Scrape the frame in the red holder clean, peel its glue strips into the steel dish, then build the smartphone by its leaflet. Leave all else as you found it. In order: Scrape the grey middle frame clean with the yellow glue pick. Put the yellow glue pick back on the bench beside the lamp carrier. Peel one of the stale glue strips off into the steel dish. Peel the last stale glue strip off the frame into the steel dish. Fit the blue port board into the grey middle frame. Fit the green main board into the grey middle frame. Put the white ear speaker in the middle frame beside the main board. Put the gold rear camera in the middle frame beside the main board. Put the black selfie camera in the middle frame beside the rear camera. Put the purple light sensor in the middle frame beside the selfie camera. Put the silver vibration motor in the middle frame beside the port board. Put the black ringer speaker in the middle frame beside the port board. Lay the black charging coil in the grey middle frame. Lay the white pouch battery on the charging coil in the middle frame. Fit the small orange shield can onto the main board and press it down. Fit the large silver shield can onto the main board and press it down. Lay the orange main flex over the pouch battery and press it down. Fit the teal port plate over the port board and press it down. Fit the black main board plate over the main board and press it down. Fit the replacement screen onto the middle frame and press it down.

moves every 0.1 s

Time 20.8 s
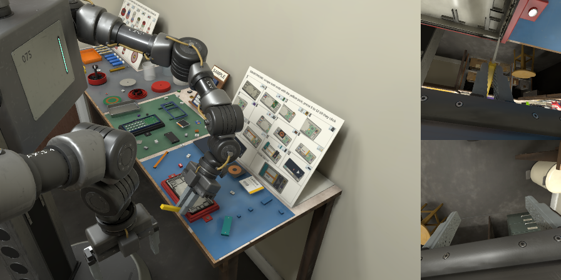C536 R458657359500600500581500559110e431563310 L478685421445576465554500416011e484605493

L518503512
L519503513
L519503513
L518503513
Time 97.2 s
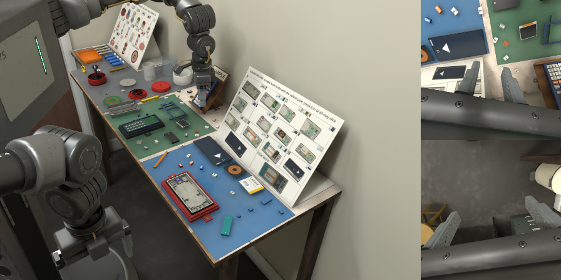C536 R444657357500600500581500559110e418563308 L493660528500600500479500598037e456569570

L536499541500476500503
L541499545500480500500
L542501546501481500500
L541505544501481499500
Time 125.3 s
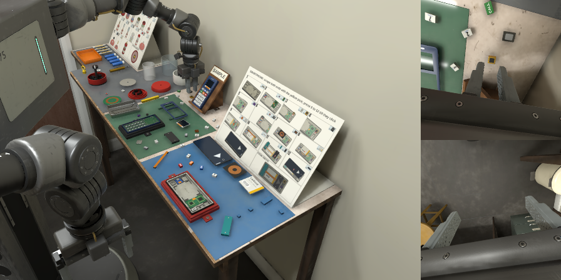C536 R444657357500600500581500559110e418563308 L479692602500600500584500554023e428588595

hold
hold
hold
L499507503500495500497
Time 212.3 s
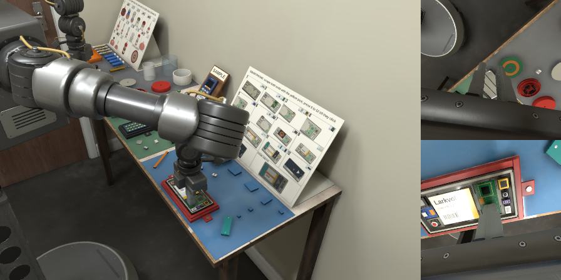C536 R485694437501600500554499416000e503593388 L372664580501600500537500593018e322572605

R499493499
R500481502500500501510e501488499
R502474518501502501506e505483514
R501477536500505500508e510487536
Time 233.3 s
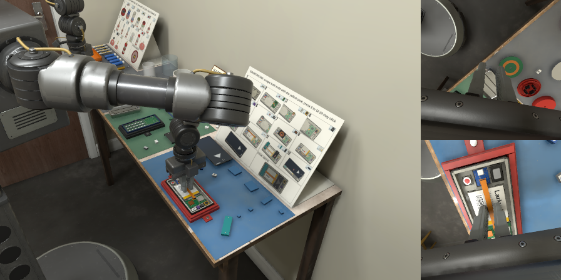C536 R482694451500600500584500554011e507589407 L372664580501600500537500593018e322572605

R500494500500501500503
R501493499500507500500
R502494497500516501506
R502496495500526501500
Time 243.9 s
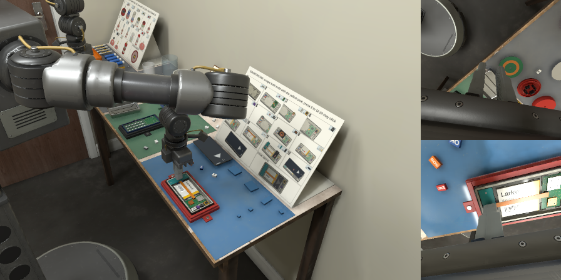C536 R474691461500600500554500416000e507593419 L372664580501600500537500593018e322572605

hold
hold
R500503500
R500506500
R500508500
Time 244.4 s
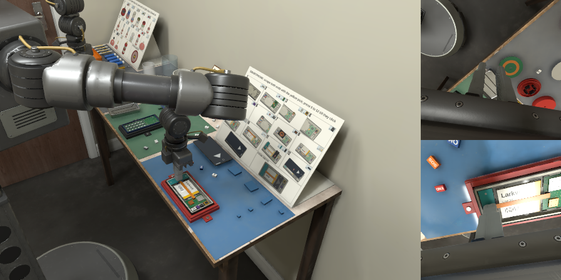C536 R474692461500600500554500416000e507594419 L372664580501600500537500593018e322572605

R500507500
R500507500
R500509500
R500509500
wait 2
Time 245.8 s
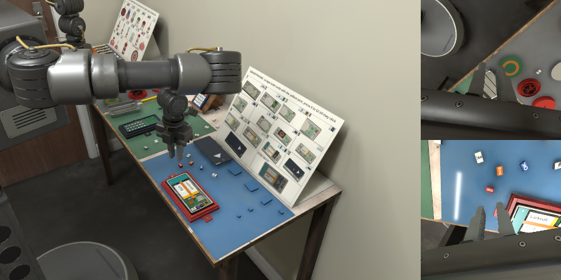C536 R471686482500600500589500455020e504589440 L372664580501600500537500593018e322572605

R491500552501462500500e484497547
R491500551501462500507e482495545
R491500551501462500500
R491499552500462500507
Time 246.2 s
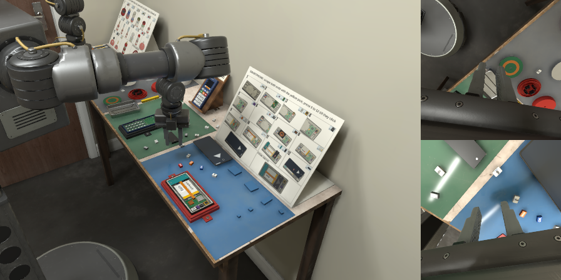C536 R468686502500600500600500505034e497587458 L372664580500600500537500593018e322572605

R491500551500462500500
R492501549501464500500
R494509535501474500500
R497516519501485500500
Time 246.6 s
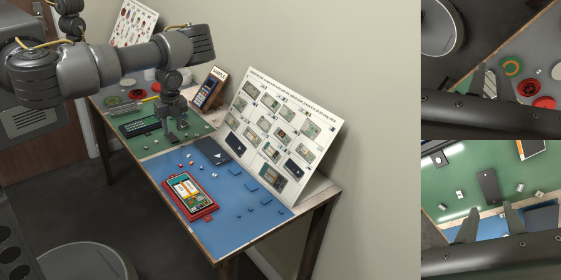C536 R465687520500600500587500549041e488586473 L372664580501600500537500593018e322572605

R499514506
hold
R501501499
hold
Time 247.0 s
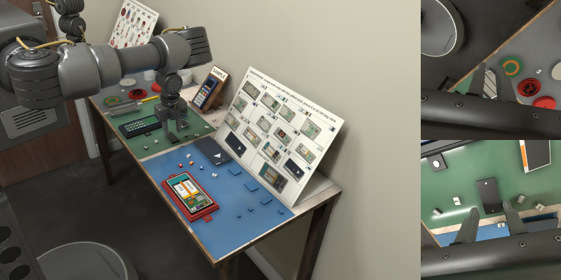C536 R465691522500600500585500553041e486589475 L372664579500600500537500593018e322572605

hold
R498506504500500500497
R496513508
R496516507
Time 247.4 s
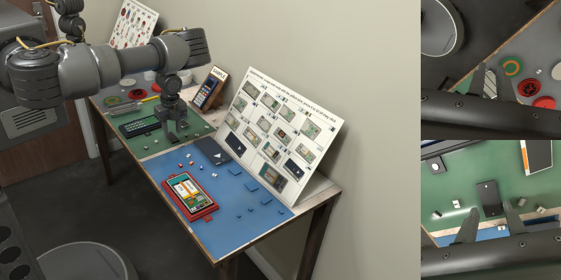C536 R464693523500600500585500553038e485591476 L372664579501600500537500593018e322572605

R498514504
R500508501
hold
hold
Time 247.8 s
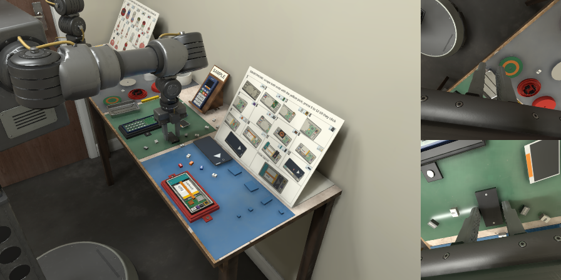C536 R463697524500600500585500553038e484594477 L372664580501600500537500593018e322572605

R500500499500499500497
hold
R500500500
R500500500500500500497
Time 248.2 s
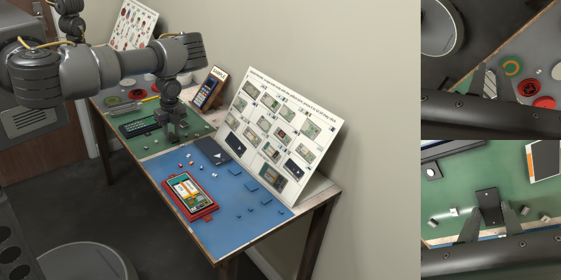C536 R463697524500600500584500554035e484594477 L372664580501600500537500593018e322572605

hold
R500500500500500500497
hold
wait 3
R500486500
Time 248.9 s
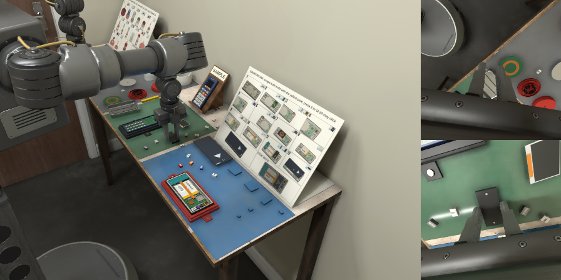C536 R463697524500600500584500554031e483594477 L372664580501600500537500593018e322572605

R500474498500501500500
R503468491500505500500
R505474482500510500500
R509484471500515500500
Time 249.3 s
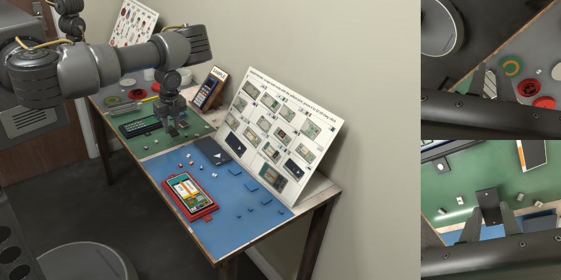C536 R464688522500600500586500550031e487587474 L372664580501600500537500593018e322572605

R511493464500519500500
R513499460499521500500
R512500460499521500500e520500466
R512500460499521500500e519499465
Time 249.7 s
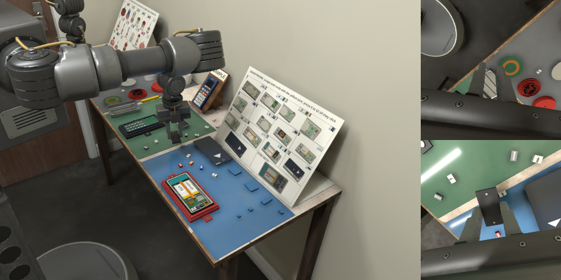C536 R469685507500600500597500524031e496586461 L372664580501600500537500593018e322572605

R512500459500521500500e518498464
R512501459500521500500e517500462
R512500459500521500500
R512500460499521500500
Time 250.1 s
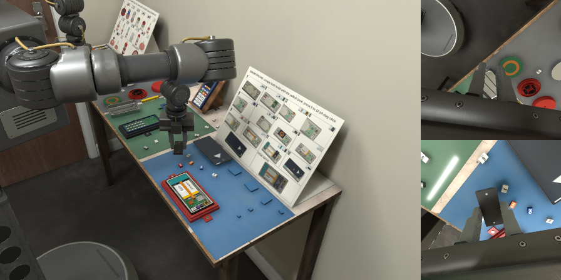C536 R473685491500600500600500496031e502586447 L372664580501600500537500593018e322572605

R512500460499521500500
R512500460500521500500
R512500460500521500500
R512500459500521500500
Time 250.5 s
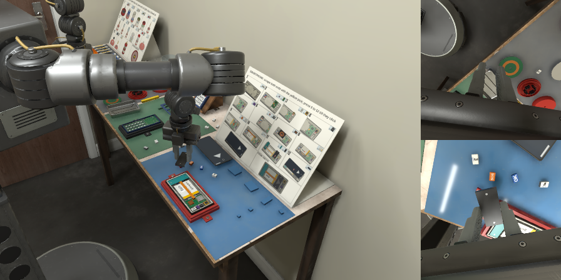C536 R478685476500600500595500468031e506587431 L372664580501600500537500593018e322572605

R512500459500521500500
R512500459500521500500
R512500460499521501500
R513500460499521500500
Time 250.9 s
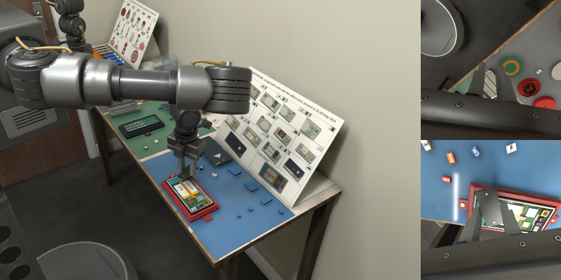C536 R482685460500600500582500443031e507587413 L372664579501600500537500593018e322572605

R513500460499522500500e497496455
R512500460500521500500e494497453
R511501462500520500500e493497454
R509507469500516500500e493501464
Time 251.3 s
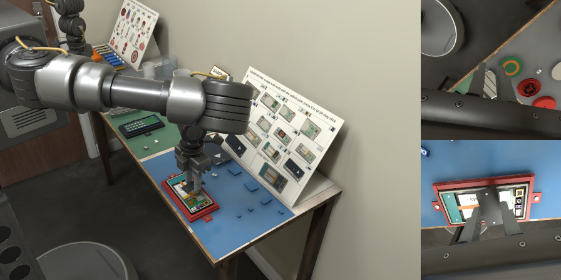C536 R487686444500600500562500422031e505586395 L372664580500600500537500593018e322572605

R506511480500511500500
R503510490
hold
hold
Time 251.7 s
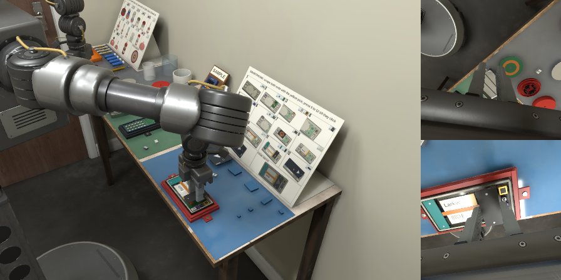C536 R489689439500600500554500416031e504587389 L372664580501600500537500593018e322572605

hold
hold
R499506500
R499511500
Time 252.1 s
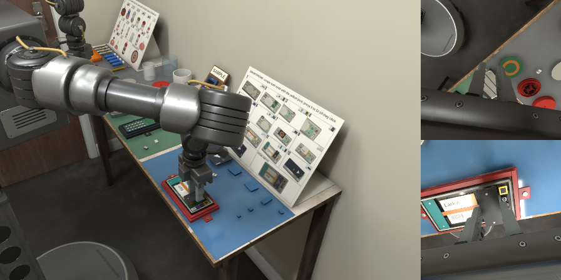C536 R489689439500600500555500416031e504588389 L372664579501600500537500593018e322572605

R499512500
R500509501
hold
R499502500
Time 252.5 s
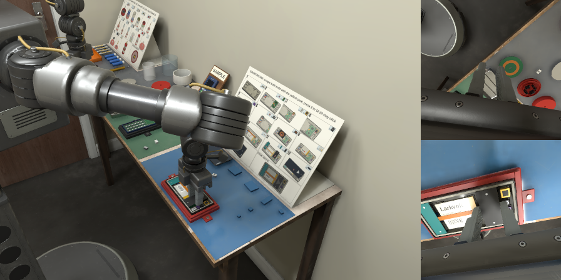C536 R488693439500600500555500416031e504590391 L372664580500600500537500593018e322572605

hold
hold
R500500500
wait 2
R500500499500501500495
hold
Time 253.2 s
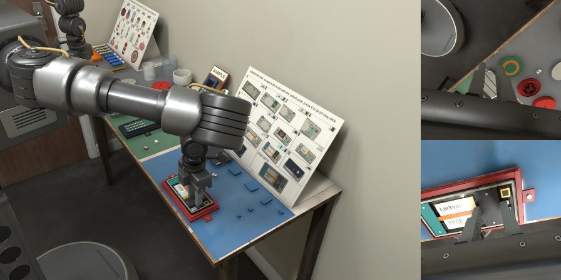C536 R488693439500600500554500416031e504590391 L372664580501600500537500593018e322572605

hold
R500500500500500500510
R500500500500500500504
R500499500
R500497500
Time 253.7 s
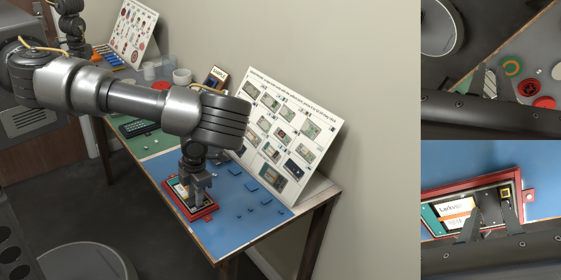C536 R488693439500600500554500416035e504590390 L372664580501600500537500593018e322572605

R500495500500500500465
R500496500
hold
hold
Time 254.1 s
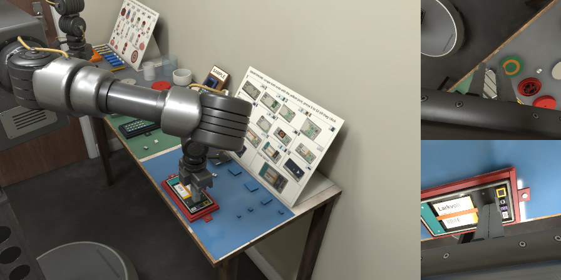C536 R489692438500600500554500416000e504589390 L372663579500600500537500593018e322572605

hold
R500503501
R501507499
R501509499
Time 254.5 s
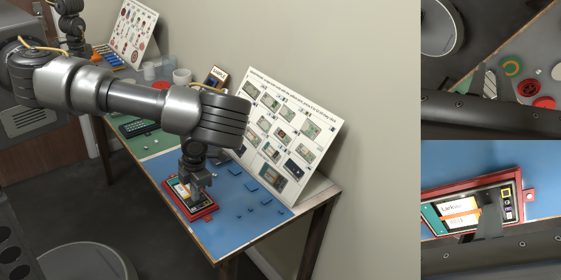C536 R488693440500600500554500416000e504590391 L372664580501600500537500593018e322572605

R501509499
hold
hold
hold
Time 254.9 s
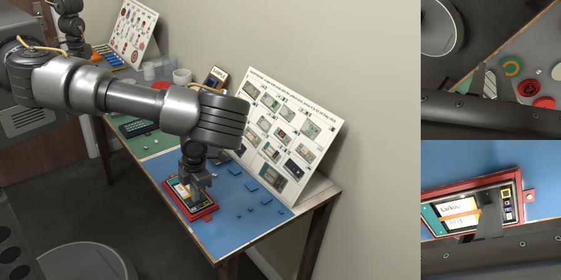C536 R488693439500600500554500416000e504590390 L372664580501600500537500593018e322572605

hold
R501495500
R501483503500498500512
R504478518500487500500
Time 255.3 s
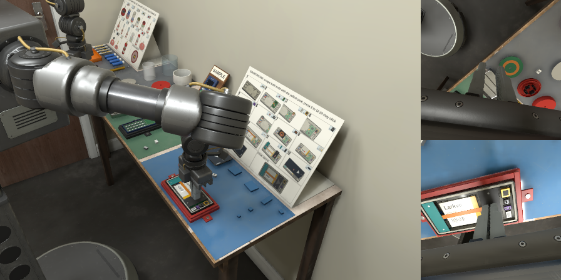C536 R489690440500600500556500417009e504589390 L372664579500600500537500593018e322572605

R507482534500475500524
R509491548500466500500e510491547
R511497553500463500515
R512500554500462500500
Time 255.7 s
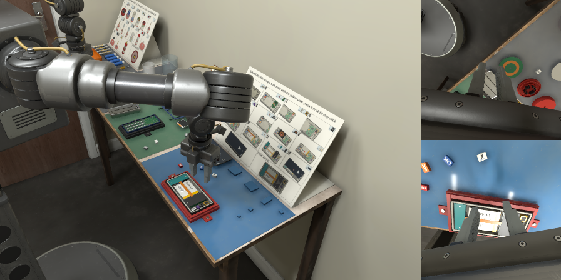C536 R493686458500600500586500449041e507586405 L372664580501600500537500593018e322572605

R511500553500463500514
R511499553500463500500
R511499554500462500514
R511499554501462499500
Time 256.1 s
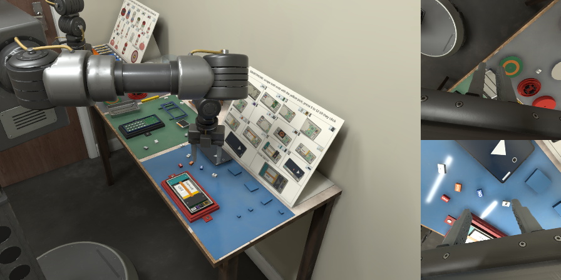C536 R497686479499600499600501497068e507585426 L372664579501600500537500593018e322572605

R511500554501462499514e491495552
R511501552501463500500e488494550
R511502550500464500503
R507508536500474500500
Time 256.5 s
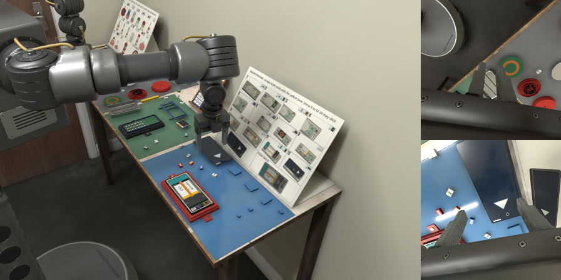C536 R501687499500600499590501544084e503584446 L372664580500600500537500593018e322572605

R504514521501485499500
R501514506
R501507501
R501501499500500500500
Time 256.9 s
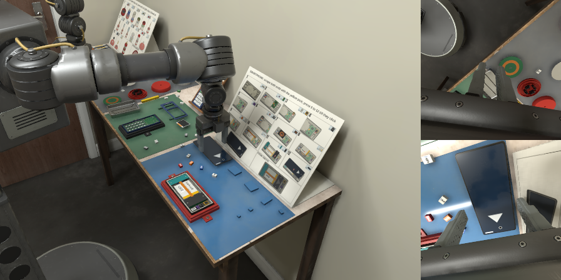C536 R502691502500600500586500551084e500586451 L372664579500600500537500593018e322572605

hold
hold
hold
R500507504500500500497
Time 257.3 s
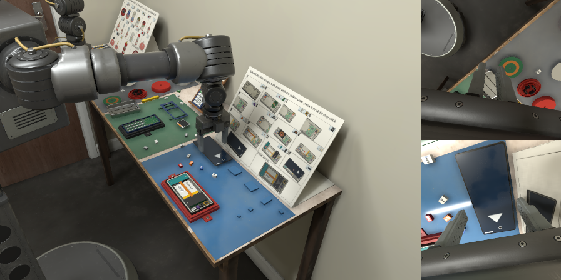C536 R502691502500600500586500552084e500586451 L372664580501600500537500593018e322572605

R499513506
R499516506
R500513503
R500508501
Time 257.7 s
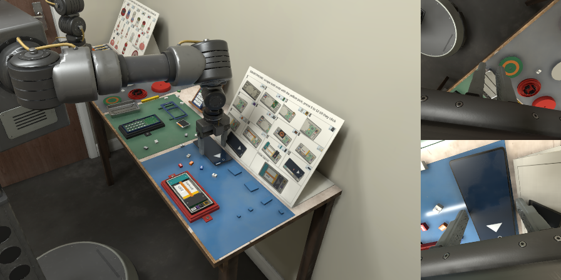C536 R502696504500600500586500552081e499590454 L372664580501600500537500593018e322572605

hold
R500503499
hold
R500502500500500500497
hold
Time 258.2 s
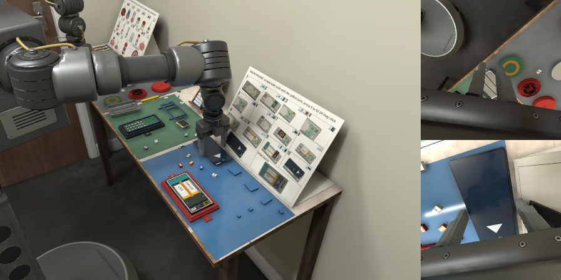C536 R502696504501600500586499552081e499590454 L372664580501600500537500593018e322572605

hold
R500501499500500501497
hold
R500500499500500500497
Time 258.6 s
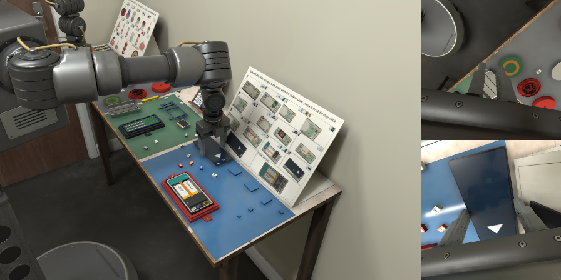C536 R502697504500600500586500552075e499591454 L372664580500600500537500593018e322572605

hold
R500500500500500500497
hold
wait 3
R500487500
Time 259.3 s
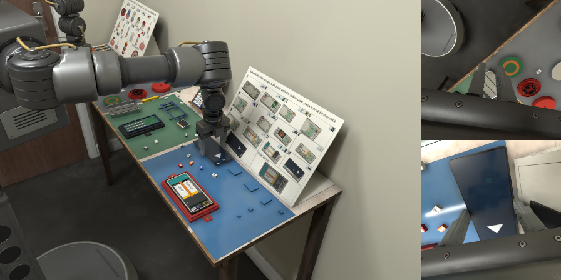C536 R502697504500600500586500552073e499591454 L372664580501600500537500593018e322572605

R500476497
R499472483
R497479464
R497488450500499500500
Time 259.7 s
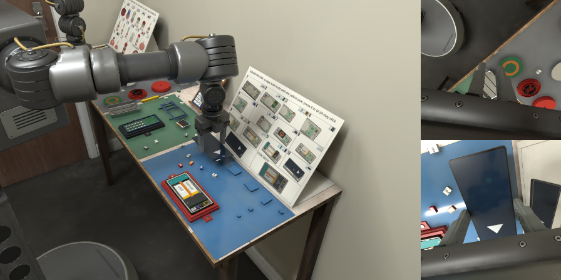C536 R501687495500600500586499552073e502584447 L372664580501600500537500593018e322572605

R497495443
R497500442499498501500
R497501442
R496501444
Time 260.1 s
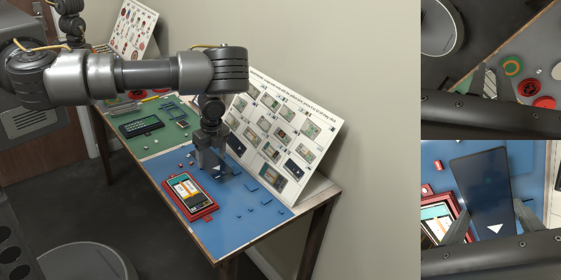C536 R500687476500600500585500553073e507582427 L372664579500600500537500593018e322572605

R496500447500499500500e503504446 Le501500500
R497500459e500506458
R499500471500499500500
R499501486
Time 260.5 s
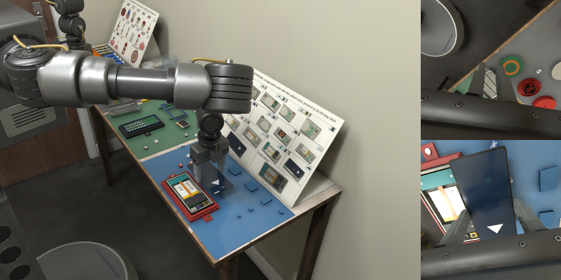C536 R499687458500600500584500554073e507583409 L372664579501600500537500593018e322572605

hold
R499500500
hold
hold
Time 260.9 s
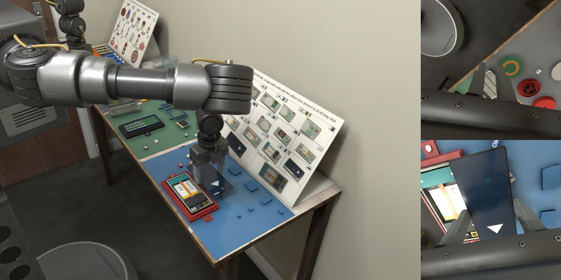C536 R499687458500600500584500555073e507584408 L372664580501600500537500593018e322572605

hold
R491501494
R480503487
R469505479
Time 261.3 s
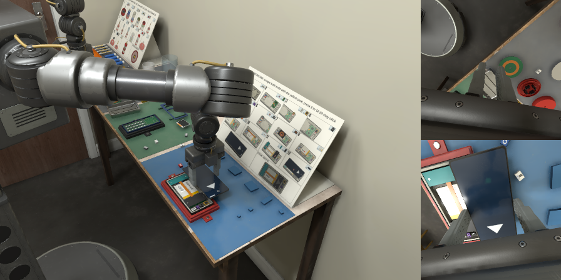C536 R494688455500600500584500555073e507584407 L372664580500600500537500593018e322572605

R466506476
R471506479
R479507486
R489507493
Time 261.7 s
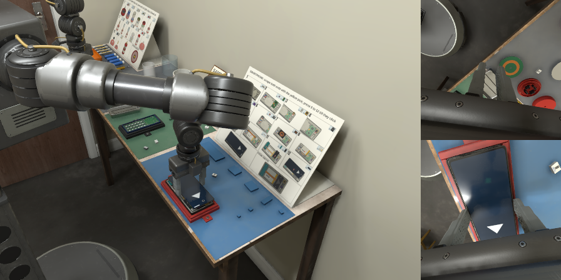C536 R484691448500600500584500555073e506587402 L372664579501600500537500593018e322572605

R496507498
R499505499
hold
hold
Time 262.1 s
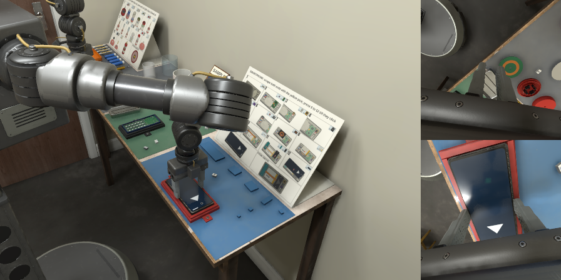C536 R483692447500600500584500555073e506589402 L372664579501600500537500593018e322572605

hold
R500499500500500500495
hold
R500500500500501500500
R500500500500501500510
R500500500500500500504
hold
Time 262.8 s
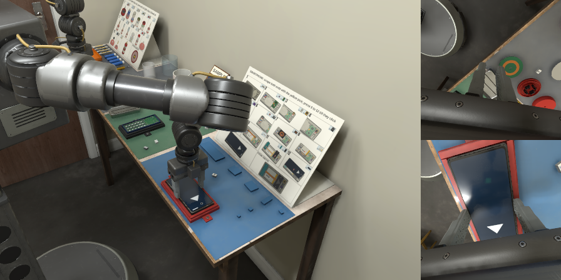C536 R483692447500600500584500554073e506589402 L372664580501600500537500593018e322572605

R500497500
R500495500
R500495500500500500468
hold
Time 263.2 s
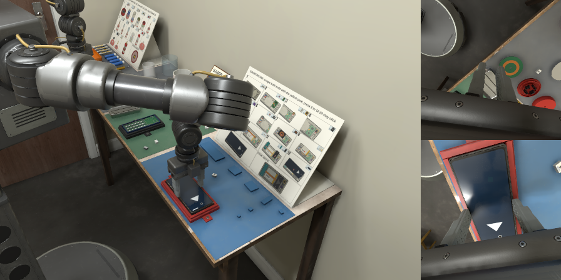C536 R483691448500600500584500554063e506588402 L372664580501600500537500593018e322572605

hold
hold
R500502500
R499505500
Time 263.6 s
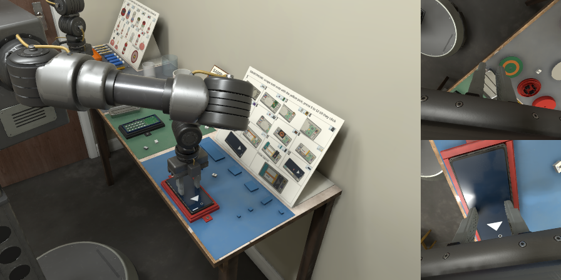C536 R483691448500600500584500554045e506588402 L372664580501600500537500593018e322572605

R499506500
R500504500500498500500
hold
R501503501500499500500
